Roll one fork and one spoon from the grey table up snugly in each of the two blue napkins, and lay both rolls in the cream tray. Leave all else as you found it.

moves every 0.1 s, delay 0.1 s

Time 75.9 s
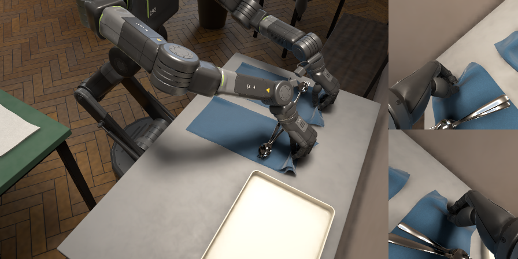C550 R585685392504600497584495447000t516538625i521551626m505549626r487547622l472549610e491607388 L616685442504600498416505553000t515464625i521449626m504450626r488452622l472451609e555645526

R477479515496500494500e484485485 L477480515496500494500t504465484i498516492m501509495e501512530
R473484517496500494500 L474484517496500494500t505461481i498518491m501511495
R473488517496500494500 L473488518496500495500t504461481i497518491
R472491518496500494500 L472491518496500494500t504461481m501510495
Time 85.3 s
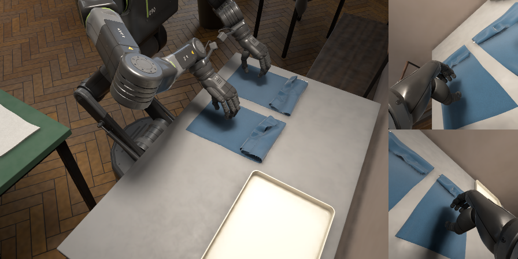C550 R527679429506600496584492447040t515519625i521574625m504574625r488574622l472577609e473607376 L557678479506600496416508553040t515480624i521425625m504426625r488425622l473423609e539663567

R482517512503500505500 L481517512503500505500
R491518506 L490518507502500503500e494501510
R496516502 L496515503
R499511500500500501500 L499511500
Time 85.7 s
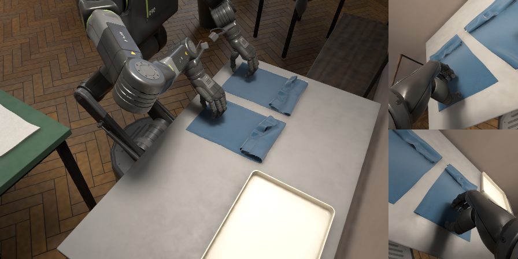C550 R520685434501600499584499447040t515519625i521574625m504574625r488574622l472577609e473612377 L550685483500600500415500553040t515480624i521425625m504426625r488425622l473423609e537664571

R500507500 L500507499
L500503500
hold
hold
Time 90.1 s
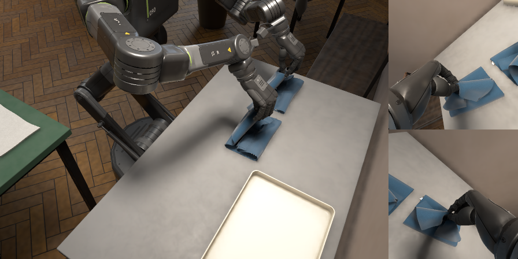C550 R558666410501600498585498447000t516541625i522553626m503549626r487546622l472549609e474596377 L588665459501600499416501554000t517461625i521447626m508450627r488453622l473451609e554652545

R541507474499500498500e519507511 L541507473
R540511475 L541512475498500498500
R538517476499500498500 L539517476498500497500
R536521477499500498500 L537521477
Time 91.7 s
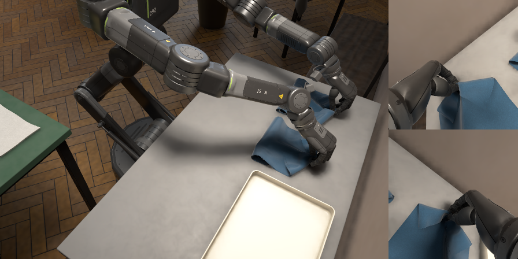C550 R598685384506600496584493446000t516541625i522553626m503549626r487546622l472549609e498614398 L629684434506600497416507554000t518461625i521447626m508450627r488453622l473451609e554633509

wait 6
Ri497479491m502491495r500501500 Lt502463481i498520491
Rt502523489i498489495m501499497r499508501l498506501 Lt500476489i499510495m497504496r499493501l498494501
Rt500497498i499508500m501511500r499520501l498517502 Lt498502498i500492499m497489499r499481501l497481501
Rt499478500i500520499m500521500r498527500l500525500 Lt497521499i500481499m498474500r499471501l499474500
Rt499473500i499520499m500520500r500521499l501519499 Lt498525500i499479499m499479499r500481499
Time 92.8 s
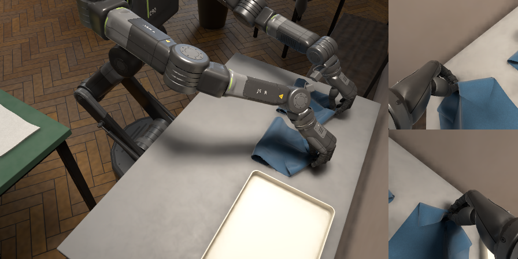C550 R598685384506600496584493447000t516542623i522557626m504555625r486559623l470559611e498614398 L629684434506600497416507554000t517460624i521444626m505445626r487442623l470440611e554633509

Ri499517499m500514500r501511499l502513498 Li500482500m499487499r501492498
Rt500491500i500507500m500509500r502505499l502507499 Lt500508500i500492500m499494499r501495499l502494499
Ri500502500
Rm500503500 Lr500496500
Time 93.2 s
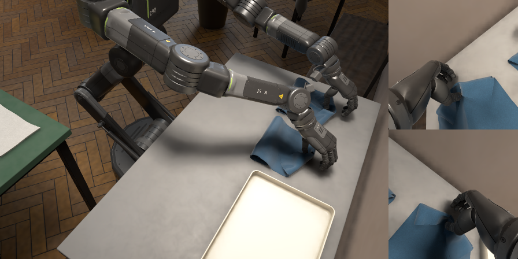C550 R598685384506600496584493446044t515517624i521577626m504575625r487576621l472577609e498614398 L629684434506600497416507554044t515483625i521424625m504426625r488426622l472423609e554633509

Rl500501500 Lt500499500l500499500
R499497501 L499498501
R499492501 L499493501
R499485501 L499485500
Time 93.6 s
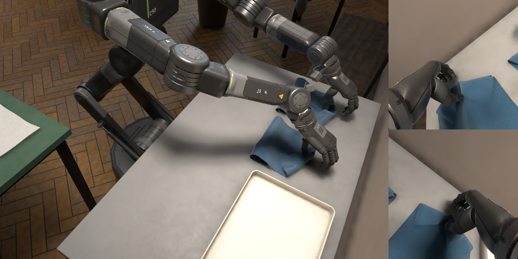C550 R598684384506600496584493447045t515517625i521577626m504576625r488577621l473578609e498613397 L629684434506600497416507554044t515482625i521423625m504424625r488423622l473421609e554633509

R499474501 L499473501
R496465502 L497465503
R484468508500500501500e487476484 L486468511
R471478516501499502500e479477477 L472479520501500501500e507518534
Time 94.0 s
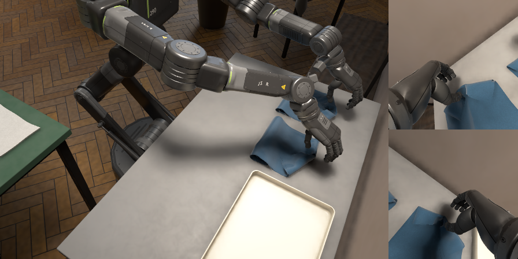C550 R597674385506600496584493446045t515517625i521577626m504576625r488577621l473579609e497609395 L628674434506600496416507553044t515482625i521423625m504424625r488423622l473421609e556631511

R459490521e473483474 L462492529502500502500
R455499524502500502500e474490477 L458500531502500503500
R453504524502500503500 L457505531502500504500
R454505524502500503500 L458505530
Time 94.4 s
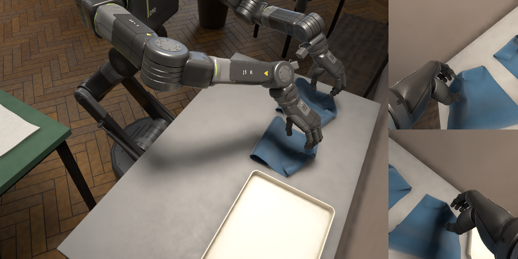C550 R579671394503600498585496447045t515517625i521577626m504576625r488577621l473579609e484601383 L611671446504600498416504553044t515482625i521423625m504424625r488423622l473421609e557644530

R461504520501500503500 L464504526501500503500
R468503517501500502500 L470504522501500503500
R477502513501500502500e490497494 L479503516
R485501508 L486502511501500502500
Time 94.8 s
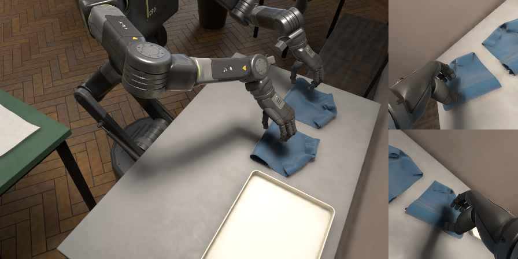C550 R565673401501600499585498447045t515517625i521577626m504576625r488577621l473579609e477600378 L599673455501600499415501553044t515482625i521423625m504424625r488423622l473421609e555650540

R492500504 L493500505
L497500502
hold
hold
hold
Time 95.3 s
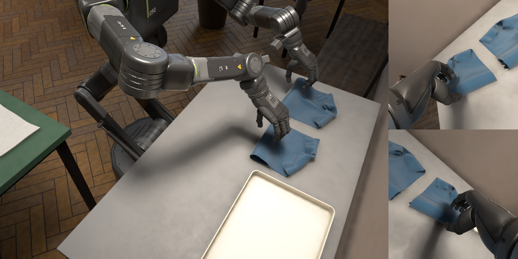C550 R563673402500600499585499447045t515517625i521577626m504576625r488577621l473579609e476600378 L597673456500600500415500553044t515482625i521423625m504424625r488423622l473421609e554651541

R500505503500499500500t500503500i500498500r500498500l500498500 L498505501500501500500t500502500i500499500m500498500r500498500l500499500
R501513504t501509499i500495500m500498500 L498512501500503500500
R502521504500498500500t500504500i500498500m500499500 L497521501500503500500m500499500r500499500
R502525504500498500500t500499500m500498500 L498526501500503500500
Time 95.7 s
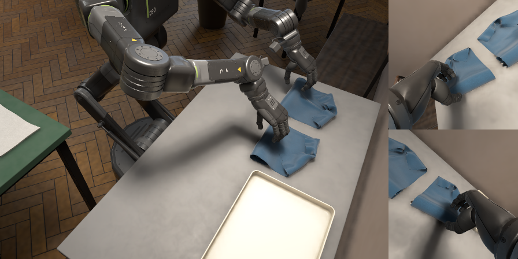C550 R564678403500600499585500448036t515523624i521573626m504575625r488575621l473577609e478603379 L596677456500600500417500556046t515484625i521423625m504422625r488422622l472420609e553652542

R501525503 L498525501
R500520502e504510503 L499520501
R500512501t500499500e504505503 L499512501
R499507501 L499507501
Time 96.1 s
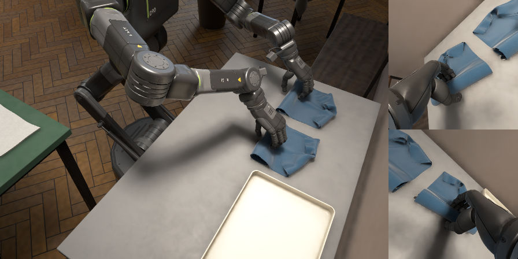C550 R564686403500600499586500449040t515519625i521574626m504574625r488575621l473577609e479607380 L596686456500600500418500557047t515484625i521423625m504422625r488422622l472420609e551655543

L499503501
hold
hold
Rr499500501
hold
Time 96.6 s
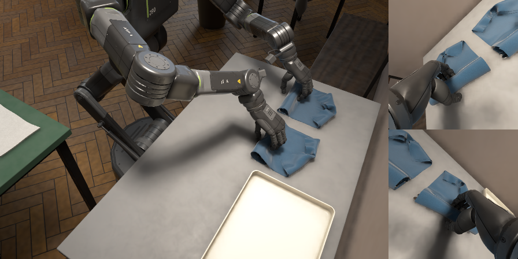C550 R564687404500600499586499449040t515519625i521574626m504574625r488575621l473577609e480608380 L596687456500600500418500557047t515484625i521422625m504422625r488422622l472420609e550656544

hold
hold
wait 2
Rr501500499
hold
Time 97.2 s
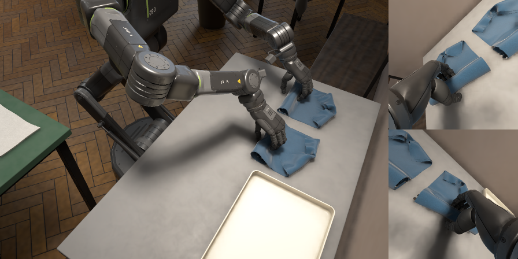C550 R564687404500600499586499449040t515519625i521574626m504574625r487575622l473577609e480608380 L596687456500600500418500557047t515484625i521422625m504422625r488422622l472420609e550656543

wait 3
Ri500500499m501500501
Lm500499500
hold
hold
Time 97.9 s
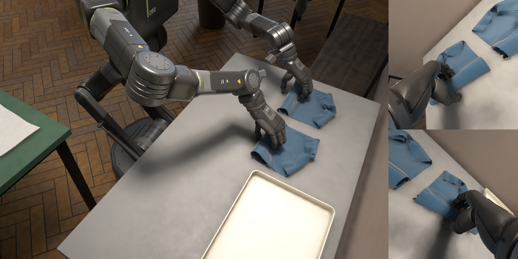C550 R564687403500600499586499449040t515519625i521574625m505574625r488575621l473577609e480608380 L596687456500600500418500557047t515484625i521422625m504422625r488422622l472420609e550656543

Ri500500501
hold
Rm499501501 Lm501500501
Rm499501500
Li500499500
Lm500501500
hold
Rt500506500i500494500m500495500r500496500l500495500 Lt500495500i500505500m499506500r500505500l500505500
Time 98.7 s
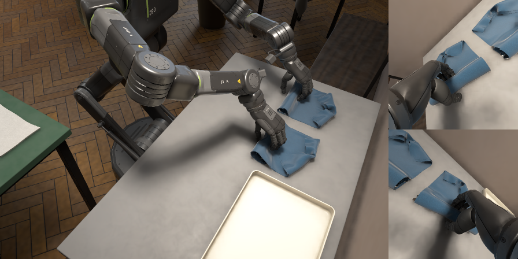C550 R564687404500600499586499449040t515519625i521574626m504574625r488575621l473577609e480608380 L596687456500600500418500557047t515484625i521422625m505422626r488422622l472420609e550656543

hold
Ri500494500m500495500r500496500l500495500 Lt500495500i500505500m500506500r500505500
Rt500505500i500494500m500495500r500496500l500495500 Lt500495500i500505500m500506500r500505500l500505500
Rt500505500i500494500m500495500r500496500l500495500 Lt500496500i500505500m500506500r500505500l500505500
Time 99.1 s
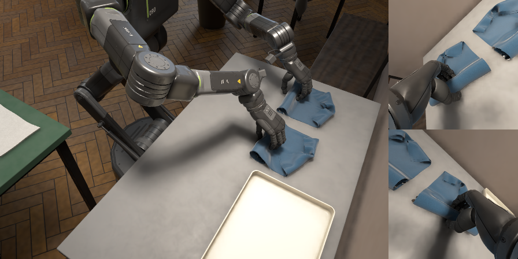C550 R565687404500600499586499449029t515525625i521569626m504570625r488571621l472571609e480608380 L596687456500600500418500557037t515479625i521427625m504428626r488427622l472425609e550656543

Rt500505500i500494500m500495500r500496500l500495500 Lt500496500i500505500m500506500r500505500l500505500
Rt500505500i500493500m500495500r500496500l500495500 Lt500495500i500505500m500506500r500505500l500505500
Rt500505500i500493500m500495500r500496500l500495500 Lt500495500i500505500m500506500r500505500l500505500
Rt500505499i500493499m500495500r500496500l500495500 Lt500495500i500505500m500506500r500505500l500505500
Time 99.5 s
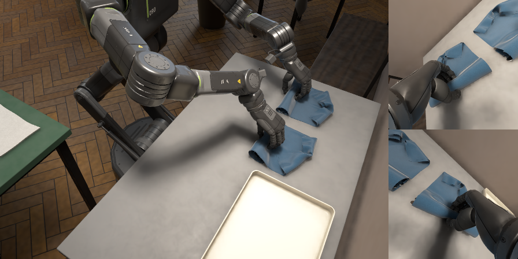C550 R565687404500600499586499449019t515530625i521563626m504565625r488567621l472566609e480608380 L596687456500600500418500557027t515475625i521432625m504434626r488432622l472431609e550656543

Rt500506499i500492499m500495500r500496500l500495500 Lt500495500i500505500m500506500r500505500l500505500
Ri500493500m500495500r500496500l500495500 Lt500495500i500505500m500506500r500505500l500505500
Rt500505500i500494500m500495500r500496500l500495500 Lt500494500i500505500m500506500r500505500l500506500
Rt500501500i500492499m500494500r500496500l500494500 Lt500494499i500505500m500506499r500505500l500506500
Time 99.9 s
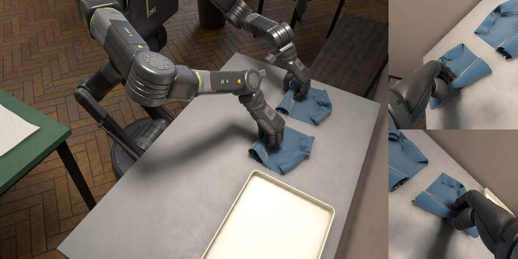C550 R565687404500600499586499449011t515532625i521556627m504559626r488562621l472559609e480607380 L596687456500600500418500557014t515470625i521439626m504442626r488439622l472438609e550656543

Ri500491497m500494499r500495500l500494500 Lt500493499i500506500m500507499r500505500l500506500
Ri500496499m500493499r500495500l501494500 Lt500492499i500506500m500507499r500506500l500506500
Rm500494499r500495500l501495500 Lt500498499i500507499m500507499r500506500l501506500
Rm500494500r500495500 Li500508499m500502499r500506499l501506500
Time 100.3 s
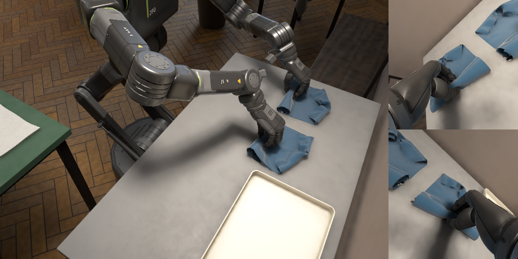C550 R565687404500600499586499449010t514528626i521552626m504554626r488557622l472552610e480607380 L596687456500600500418500557008t515468626i521444626m503446627r488444622l472445609e550656543

Rt501514497i499494498m500497499r500491500 Li500508499r500507499l501505500
Rt503528491i499487495m501494497 Li500508498r500506499
Rt505540484i498481492m501491495 Lt501483496i499508497m501506498r500506499
Rt505542482i498479491m501491495r501492496 Lt502470490i498514494m501509497
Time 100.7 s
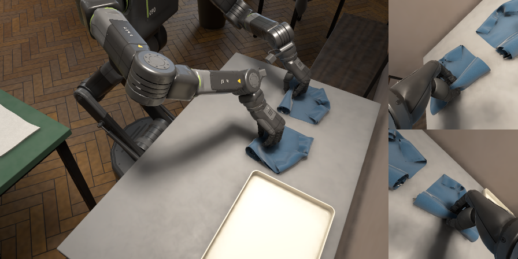C550 R565687403500600499586499449008t515529626i522551626m504552626r487552623l473549609e480607380 L596687456500600500418500557009t516472625i522448626m504447626r487449622l473451610e550656543

Ri497479490m501491495 Lt504460483i497519491m501511495r502506497
Rm501491495r501494497 Lr502507497
Ri498479490r501496498 Lt503461482i498521490m501510494
R499498501500499500500 L499499501500501500500r501505498
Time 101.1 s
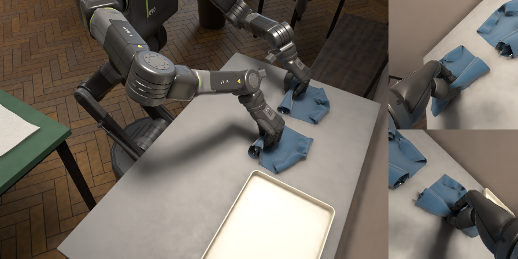C550 R564687404500600499586500449002t515534625i521551626m505551625r487548621l473549609e480608380 L596687456500600500418500557006t517470625i522448626m504450625r488451622l473451610e551655543

R498493501500497500500 L498493501500502500500t502462483m501510495
R494485503500496500500 L495485504500503500500r501504498
R489474507500495500500 L489474507500504499500i499522490
R482466512500495500500 L482465511500505499500e508491513
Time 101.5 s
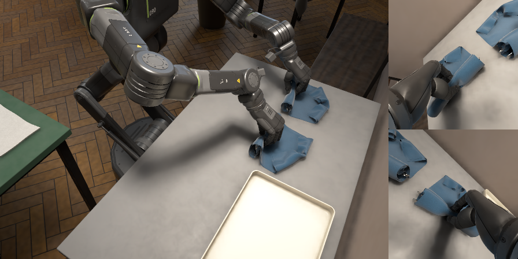C550 R564685404500600499588500452002t516535625i522551626m505551625r487548621l473549609e478606379 L595685457500600500419499559000t518462623i520446626m502450625r488453621l473451610e551655544

R477460516500495500500 L476460515500504500500
R471459519e483476492 L472460519
R467458521e481475492 L468459521500501501500
R465458522e482476494 L465458522
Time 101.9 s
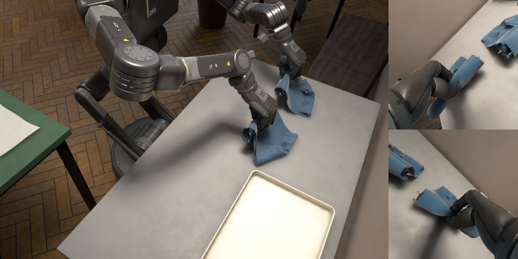C550 R555671410500600499590499457001t516535625i522551626m505551625r487548621l473549609e471598375 L587670462500600500422500563000t519462623i521446627m502450626r488453621l473451610e554652550

R465458522e484479496 L465458523
R465458523e484478497 L464457523500500500500e507490502
R464460523e485479498 L465459523e511483503
R471471519500500499500e490484499 L471471518500500499500e512477511
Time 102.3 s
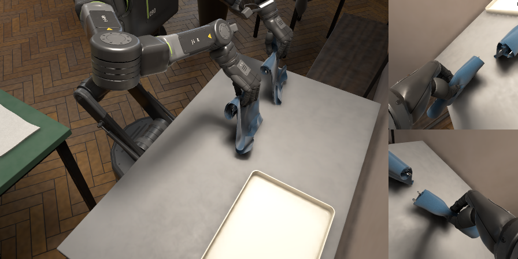C550 R541655418500600499590499457001t516535625i522551626m505551625r488548621l473549609e464590373 L573655471500600500423500563000t519462623i521446627m502450626r488453621l473451610e556650553

R482499512499500498500 L483499511499500499500e507486520
R499522501498500497500 L500522501498500498500e498499522
R516537491498500496500 L517537490497500497500e491510517
R528540483498500495500 L528541482497500496500e488516509
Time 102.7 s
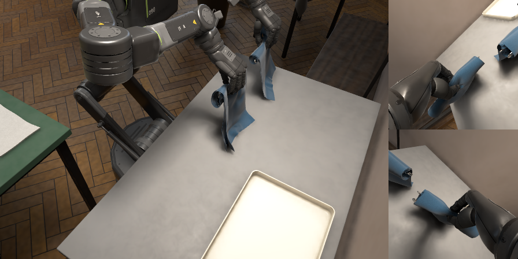C550 R534654422504600498590495457001t516535625i522551626m505551625r488548621l473549609e463591373 L567653475504600497423504563000t519462623i521446627m502450626r488453621l473451610e557645561

R533539479498500495500 L534539479496500496500e487519500
R536536477497500495500 L536536477496500495500e489517495
R536533477497500495500 L536533477496500495500e492512492
R535529477498500495500 L535530478496500495500e495508489
